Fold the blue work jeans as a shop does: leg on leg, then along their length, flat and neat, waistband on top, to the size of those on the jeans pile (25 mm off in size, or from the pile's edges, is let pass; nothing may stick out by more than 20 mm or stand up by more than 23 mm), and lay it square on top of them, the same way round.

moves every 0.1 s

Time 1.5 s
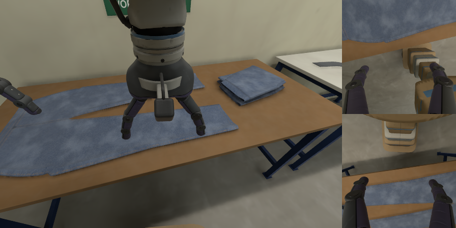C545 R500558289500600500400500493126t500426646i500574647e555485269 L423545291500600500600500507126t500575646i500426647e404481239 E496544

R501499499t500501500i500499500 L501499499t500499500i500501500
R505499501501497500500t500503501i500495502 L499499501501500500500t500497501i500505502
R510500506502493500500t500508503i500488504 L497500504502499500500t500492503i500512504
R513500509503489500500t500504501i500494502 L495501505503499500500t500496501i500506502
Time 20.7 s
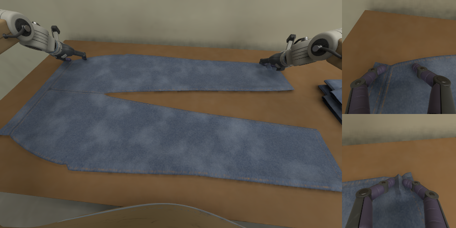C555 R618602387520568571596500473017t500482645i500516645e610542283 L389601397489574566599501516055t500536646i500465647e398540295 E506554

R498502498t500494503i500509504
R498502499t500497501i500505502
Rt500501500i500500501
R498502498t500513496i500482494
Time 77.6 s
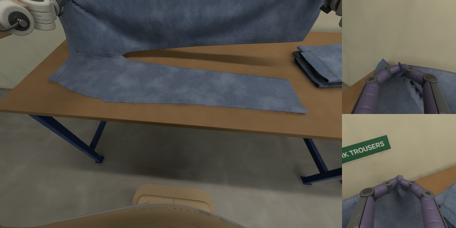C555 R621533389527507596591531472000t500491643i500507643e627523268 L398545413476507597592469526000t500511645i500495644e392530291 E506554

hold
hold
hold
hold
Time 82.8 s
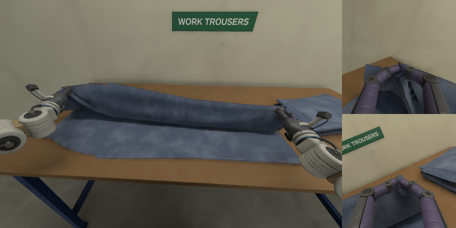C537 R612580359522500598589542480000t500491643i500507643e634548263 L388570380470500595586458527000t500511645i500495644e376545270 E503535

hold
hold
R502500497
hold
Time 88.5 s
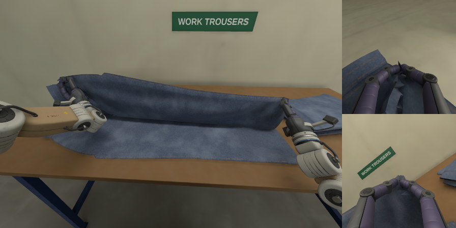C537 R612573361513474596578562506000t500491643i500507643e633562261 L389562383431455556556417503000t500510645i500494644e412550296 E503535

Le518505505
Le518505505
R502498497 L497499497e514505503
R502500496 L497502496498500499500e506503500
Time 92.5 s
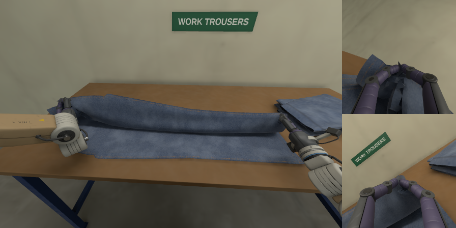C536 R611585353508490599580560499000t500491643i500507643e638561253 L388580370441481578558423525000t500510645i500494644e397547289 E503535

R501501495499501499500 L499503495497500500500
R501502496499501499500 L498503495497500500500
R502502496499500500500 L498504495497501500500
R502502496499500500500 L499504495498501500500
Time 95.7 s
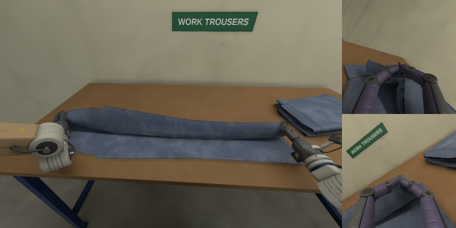C536 R611592348505500600582557496000t500491643i500507643e641560248 L387590360447498585560429536000t500511645i500494644e389546284 E503535

R504497494 L497499494t500475486i500532479
R504497495 L497499494t500471482i500536473
R504498495 L497498493t500469479i500539469
R504498495 L497498493t500469480
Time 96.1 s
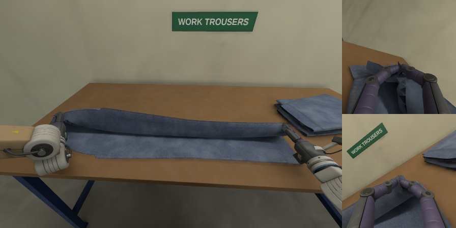C536 R612591346505500600582557496000t500491643i500507643e642560247 L386590357447498585560429536000t500510645i500494644e387546282 E503535

R504498495500501500500 L497498494
R504498495e500497501 L498498496
hold
hold
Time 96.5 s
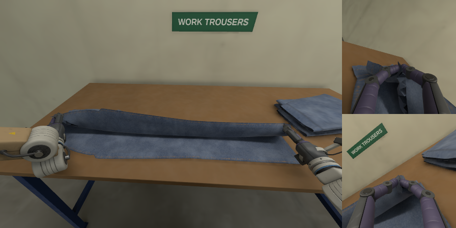C536 R612591345505500600582557496000t500491643i500507643e642559246 L386590356447498585560429536000t500510645i500494644e385546281 E503535

R503498498 L498498499
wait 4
R500498499500500500500
hold
hold
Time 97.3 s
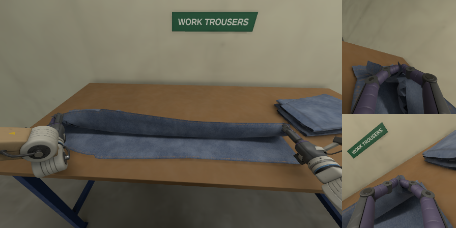C536 R612591345505500600582558496000t500491643i500507643e642559247 L386590356447498585560429536000t500510645i500494644e385546281 E503535

hold
hold
R503499497t500524486i500466476 L498498498t500472482i500536473
R504499496500502500500t500509495i500484491 Lt500489492i500517489
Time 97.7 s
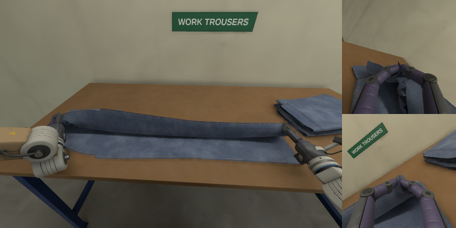C536 R612591345505500600582558496000t500491643i500507643e642559246 L386590356447498585560429536000t500510645i500494644e385546281 E503535

R504498495t500488502i500511502 L498499497t500511500i500489501
R503498495500501501500t500479503i500523503 L498499496t500520502i500475503
R502498495t500478503i500527504e502502494 L499498496t500521503i500472504
R500499496499500501500t500488501i500517502e502502494 L501498496t500512501i500482502
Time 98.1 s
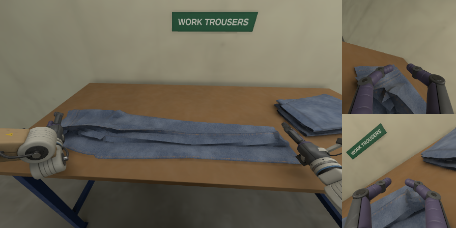C536 R613591344506500600581559495028t500476646i500520646e643559245 L385590355446498584560429536027t500524646i500480646e384547280 E503535

R500499495499500501500i500506500 L500499495i500494500
R500498494499500502500 L499499494
R499498494 L500498494
R499498493499500501500 L500498493i500499500
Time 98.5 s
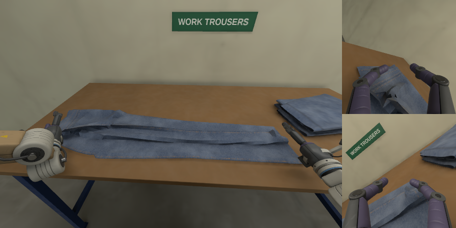C536 R613591342506502600580560494046t500469646i500531646e643559243 L385590353446498584560429536045t500531646i500470646e382548278 E503535

R500498492497500501500 L500499492498501500500
R500497492496500501500t500498500i500502500 L499498491496502500500t500502500i500498500
R500496491495500501500 L499496491494502501500
R500495490494500501500t500498500i500503500 L499496490493502501500t500502500i500498500
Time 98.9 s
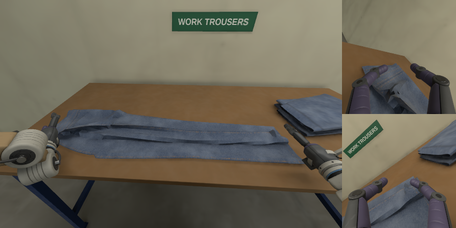C536 R613590339506508599579561490048t500467646i500532646e645557238 L385589350448503586561431539048t500533646i500468646e379546275 E503535

R500494489493500501500 L499495489493502500500i500498500
R500492488493500501500t500498500i500502500 L498494489493502500500t500502500i500497500
R500492488494500500500 L498493489494502500500
R500492487494500500500t500498500i500502500 L498492488494502500500t500502500i500498500
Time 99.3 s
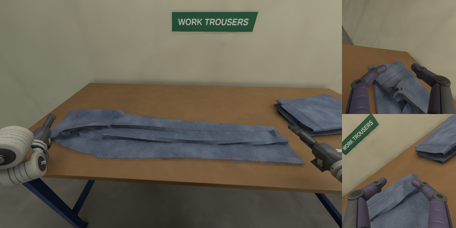C536 R613588335506517598578561485052t500466646i500534646e647553229 L385588346451510586563435543052t500534646i500466646e375544270 E503535

R500492486494500500500t500498500 L498492487494502501500t500502500
R500492486494499500500t500498500i500502500 L499492487494502501500t500502500i500498500
R499492487495499501500 L499492488495501500500
R500492488495500501500t500498500i500502500 L499493489495501500500t500502500i500498500
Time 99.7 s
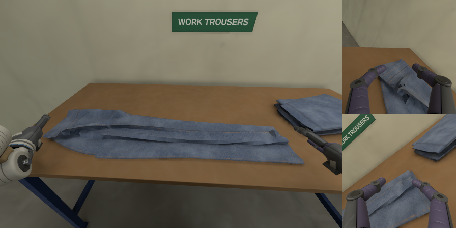C536 R613585329506526596578559479056t500463646i500536646e648551219 L384585341453519586564440548056t500537646i500464646e370543261 E503535

R500492488495500500500 L498494489495502500500
R501493488496500500500i500502500 L499493489496502500500i500498500e491501481
R501495490496500500500 L500495490496501500500e488507471
R500495491496500500500 L500494492497501500500e488510467
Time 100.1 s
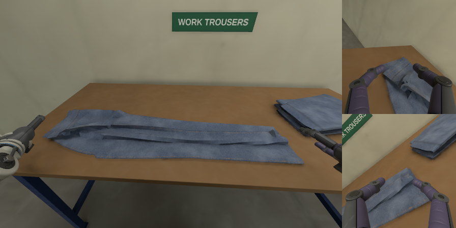C536 R614583324506532595578558476059t500462646i500537646e647550213 L383584337455525586565444551059t500538646i500462646e365545251 E503535

R500496494 L499494495e493507479
hold
L502497499500501500500
hold
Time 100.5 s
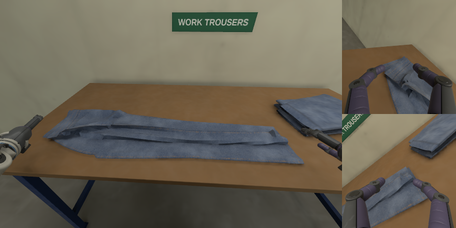C536 R614582323506534594578557474059t500462646i500538646e647550213 L383583336456526586566445551059t500538646i500462646e364547245 E503535

hold
R497498503498500502500t500504500i500495500 L504499505499501499500t500496500i500505500e506497521
R496498507497502504500t500509499i500487499 L504497510498501498500t500491499i500513498e512496536
R496498511496503506500t500504500i500496500 L504496514497501496500t500496500i500504500
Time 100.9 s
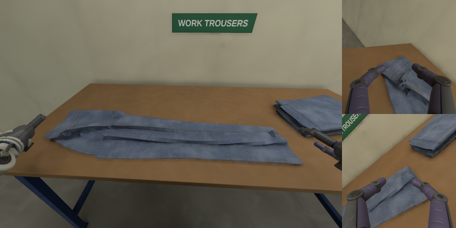C536 R613583325506536593576559472050t500466646i500533646e648549216 L385583338458528586566444550050t500534646i500467646e366547253 E503535

R496498511495503506500t500512498i500483497 L503496515497501496500t500488498i500517497
R494496511494503506500t500498501i500503501 L505495515497501496500t500502501i500497501
R494496512494503506500 L507495515497502495500
R494497515493504507500 L509496517497502495500t500506501
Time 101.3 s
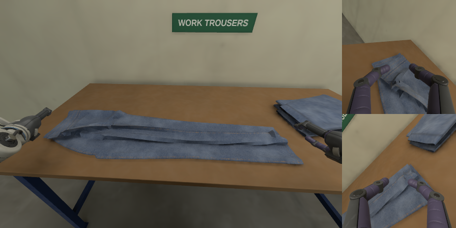C536 R611582330506543590570563465040t500470645i500527646e647547228 L387582344461534586564443552040t500530646i500473646e367546256 E503535

R493497515493505508500 L509496517497503495500
R493497514493505508500 L510496516496503494500
R493497513492505509500i500501500 L511496515496503494500
R492497513491505509500 L511496515496503494500
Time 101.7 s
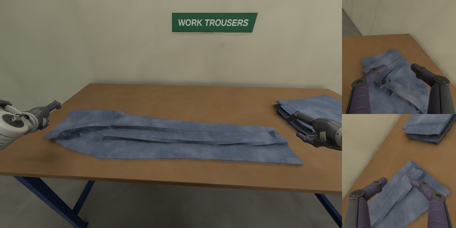C536 R608582337506555583557567452049t500467646i500532647e644542242 L391581353468543585560440553049t500533646i500468646e369544260 E503535

R491498512491505509500 L511497513495503493500
R489498511492505509500 L511497511494501492500
R490498511492506507500t500501500i500498500 L511498510493499492500t500499500i500501500
R490499510492507506500i500499500 L512499509492497491500
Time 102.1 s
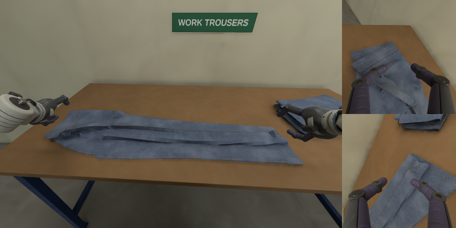C536 R604582341504565576546567441050t500467646i500533647e639537253 L396581358474552582555439556049t500533646i500468646e373542266 E503535

R489499510492507506500i500498500 L514499508490496490500e519486524
R489500510492507506500t500501500i500499500e481485524 L515500507490495491500t500495499i500507499e520483522
R489501509492507505500t500502500i500498500e480480522 L516500506490495491500t500499500i500501500e521483520
R489501509492507505500t500501500i500499500e479481521 L517501505490495490500t500495499i500506499e521483518
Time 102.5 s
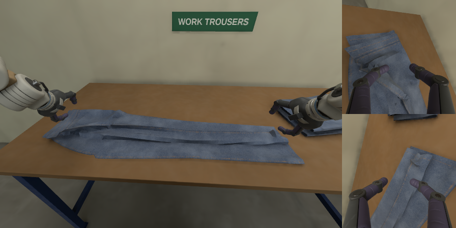C536 R598582346506575566532561427046t500468646i500531647e632530263 L403581362478568570541441570042t500530646i500471646e381534275 E503535

R489503508492507505500t500502500i500498500e479485520 L517503505490495491500t500501501i500498501e522486517
R489503508492507506500t500501500i500499500e478486518 L518503505491496491500e521486516
R490504508492507506500t500502500i500498500e478488517 L518504503491496491500t500501501i500498501e522486515
R490504506493506505500t500501500i500500499 L518504501491496491500e521489513
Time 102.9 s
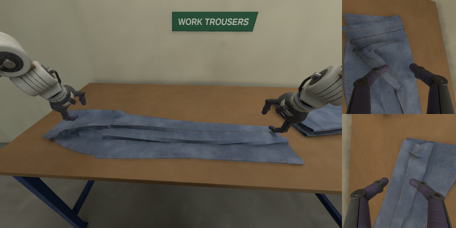C537 R594585350505584555518553417043t500470646i500529647e623524270 L411584364485580558528447580044t500531646i500470647e389528281 E503535

R490504505493506504500i500499500 L518504501492496491500e521491513
R491505505493506504500e480496515 L518505500492496492500e521492511
R491504505494506504500e480494512 L517505499492496493500i500501500e521493511
R492504504495505504500e482495511 L516505499493497493500e519494509
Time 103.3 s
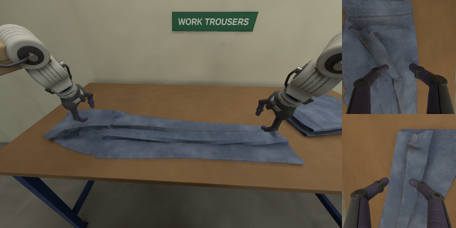C537 R590587353505589545507545411042t500470646i500529647e615521276 L419587364492588547516455588043t500530647i500470647e398524285 E503535

R493504503495505504500t500501500e483498511 L515505498494497493500t500499500i500501500e518495508
R493504502495505504500 L514505497494497494500e516497507
R493503501495504503500 L513504497494497495500e516499507
R493503501496503503500 L512504496495498495500e514500507
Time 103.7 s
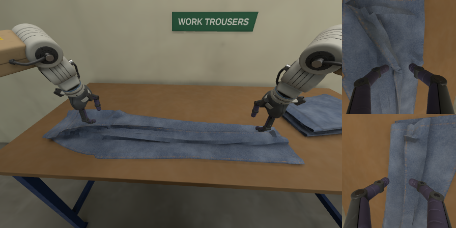C537 R586590354502593537499537407041t500471646i500529647e608521279 L425590364498593538508462592041t500529647i500471647e404522288 E503535

R495503500497503502500 L510504496496498496500
R497501499498502501500 L506501497498499497500
hold
hold
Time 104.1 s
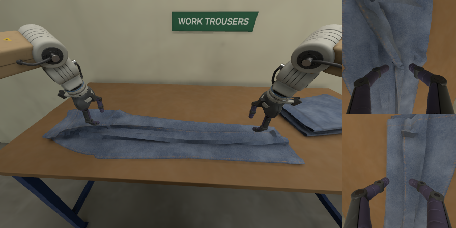C537 R585591354502594534495534406041t500471646i500528647e605521281 L428591363502594534505466594041t500529647i500471647e406522289 E503535

hold
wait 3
L499499498
hold
hold
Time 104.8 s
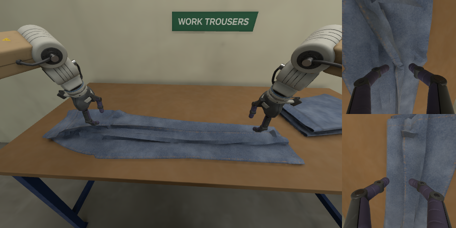C537 R585591354502594534495534406041t500471646i500529647e605521281 L428591363502594534505465594041t500529647i500471647e405522289 E503535

hold
B503500500
B510500500
L501500500 B519500500
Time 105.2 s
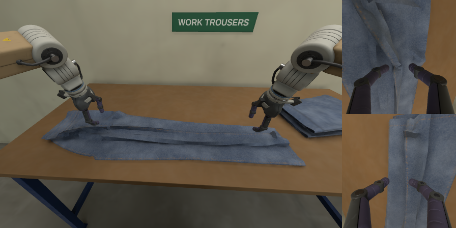C536 R585590355502594535495535406041t500471646i500529647e605521281 L428591363502594535505465594041t500529647i500471647e405522289 E503535

B525500500
B526500500
B520500500
B511500500
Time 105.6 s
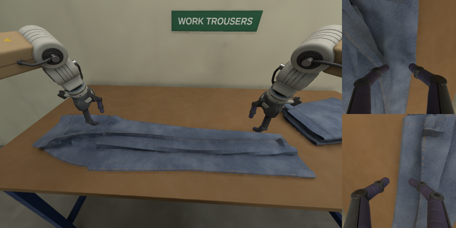C537 R585591354502594534495534406041t500471646i500528647e605521279 L428591362502594534505466594041t500529647i500471647e405522287 E503535

hold
hold
R500499499
hold
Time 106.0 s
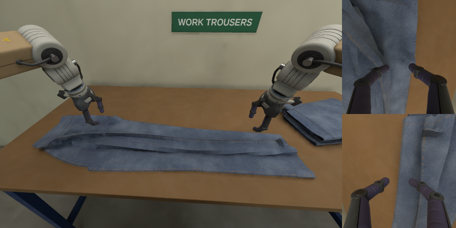C536 R585590354502594534495535406041t500471646i500528647e606521281 L428591363502594535505465594041t500529647i500471647e405522289 E503535

hold
hold
hold
R502500496499500500500t500492500i500508500 L502500497
R505502494497500500500t500483500i500517500 L504501495
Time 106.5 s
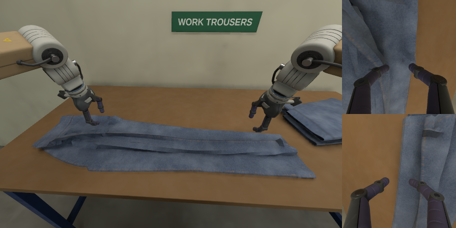C537 R585591354502594534495534406041t500471646i500529647e605521281 L428591363502594535505465594041t500529647i500471647e405522289 E503535

R507503492495500500500e495498501 L505502493
R508503491495500501500e495496501 L506502493499500500500
R509503491495500501500 L507502492
R511505489494500500500 L508503491
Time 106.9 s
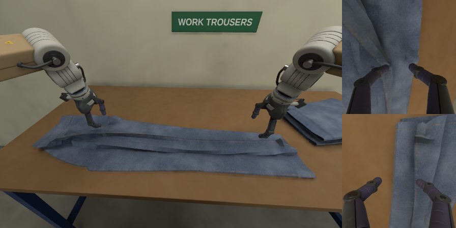C537 R589593351501596527495527404074t500455646i500545647e605520281 L431593360502594534505466594041t500529647i500471647e405523289 E503535

R511505488493500500500 L508504491499500500500e504498501
R510505488492500500500 L508504491e505496501
R511505488492500500500e489500505 L509503491499500500500
R511505488493500500500 L508503490
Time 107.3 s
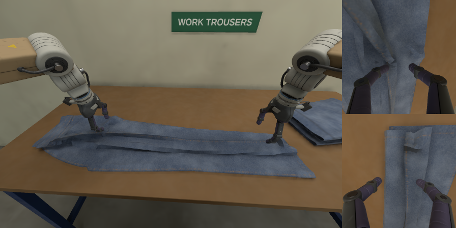C537 R594596346501599515495516401074t500454646i500545647e603520282 L434595357502595533505467594041t500529647i500471647e405522288 E503535

R511505488493500500500 L508503490499500500500
R510505489493500500500 L508503491
R509505490494500500500 L507503492
R508504490495500500500 L506503493499500500500
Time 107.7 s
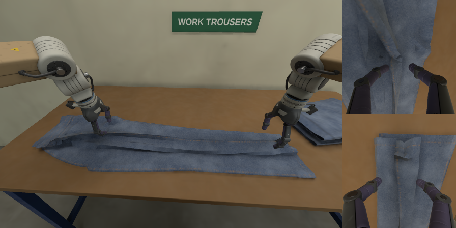C537 R598598342500600506495506400074t500454646i500545647e601522283 L438597353501595532505468595041t500529647i500471647e405522288 E503535

R507503491496501500500 L505502494
R506502492496501500500 L505501495
L503500496
hold
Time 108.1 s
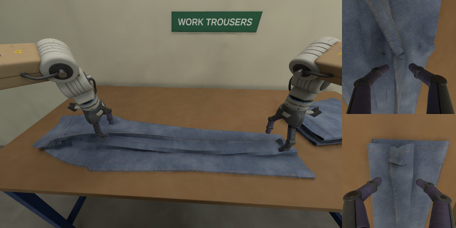C537 R601600340500600500494500400074t500454646i500545647e599523284 L440598352501595531505469595041t500529647i500471647e405522289 E503535

hold
hold
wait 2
R499500497
hold
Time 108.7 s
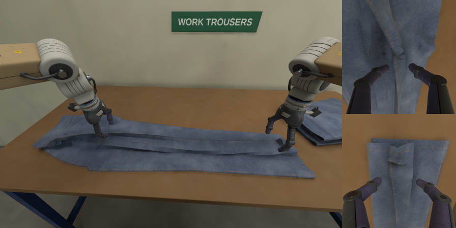C537 R600600339500600500494500400074t500454646i500545647e599523284 L440598352501595531505469595041t500529647i500471647e405522289 E503535

R500499497
hold
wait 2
R499502497 L500500499
R499504497 L500502499
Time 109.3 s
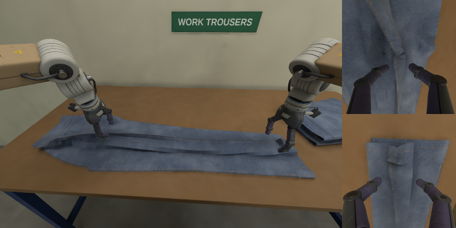C537 R600600339500600500494500400074t500454646i500545647e600523284 L440598352502595531505469595041t500529647i500471647e405523289 E503535

R500505498 L500503499
R500505498500500501500 L500503499
R500504498 L500502499
R500504497 L500502498
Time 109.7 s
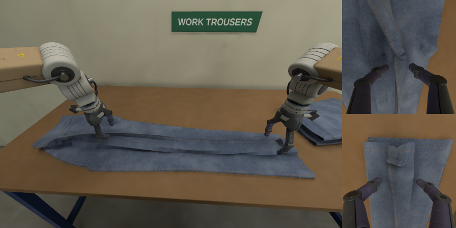C537 R600603339500600500494500400074t500454646i500545647e600524285 L440600352501595531505469595041t500529647i500471647e405524289 E503535

R499504497 L500502498
R499505497 L500502499
R500505498 L499502499
R500505497 L499502499
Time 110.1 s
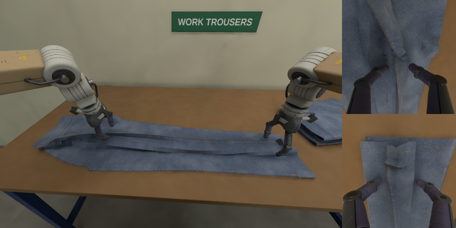C537 R600605339500600500494500400074t500454646i500545647e601526285 L440602352501595531505469595041t500529647i500471647e405524289 E503535

R499504497 L500503499
R499504497 L500503499
R500503497500499500500 L500502499
R500502497
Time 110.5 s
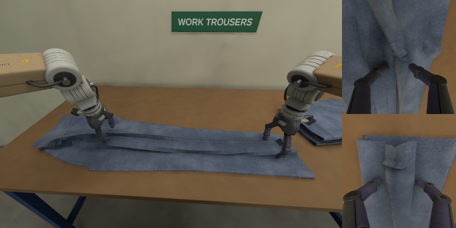C537 R600608338500600500495500400074t500454646i500545647e602527284 L440603352501595531505469595041t500529647i500471647e405525290 E503535

R500501495 L500500499
R499499494
R499498493 L500499499
R500498492
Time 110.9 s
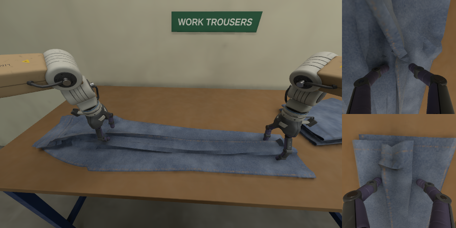C537 R600608337500600500495500400074t500454646i500545647e605526283 L440604352502595531505469595041t500529647i500471647e405526290 E503535

R500499492 L500499499
R499499493
R499499493
R499498492
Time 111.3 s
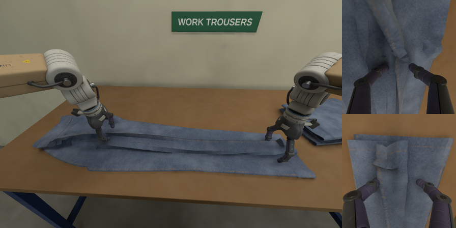C537 R600608334500600500495500400074t500454646i500545647e608526282 L440604352502595531505469595041t500529647i500471647e405526290 E503535

R499498492
R499499493 L500498500
R499499493
R499498493 L500499499
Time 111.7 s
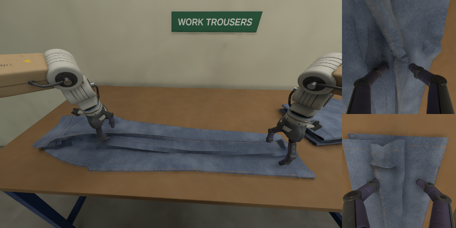C537 R600608332500600500495500400074t500454646i500545647e610525280 L440604353501595531505469595041t500529647i500471647e405526290 E503535

R500498493
R500498494
hold
hold
hold
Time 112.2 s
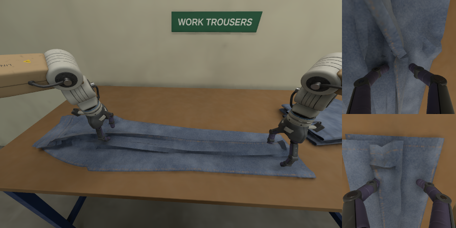C537 R600608330500600500495500400074t500454646i500545647e612525279 L440604353501595531505469595041t500529647i500471647e405526290 E503535

hold
Rt500501500i500498500 L499499499t500498499i500502499
R500497499500501500500t500508499i500488499 Lt500491498i500512497
R500496499t500504500i500495500 Lt500495500i500505500
R499495499t500509499i500488499 L500499499t500491498i500512497
R499496498t500520497i500473494 L500500500t500499500i500501501
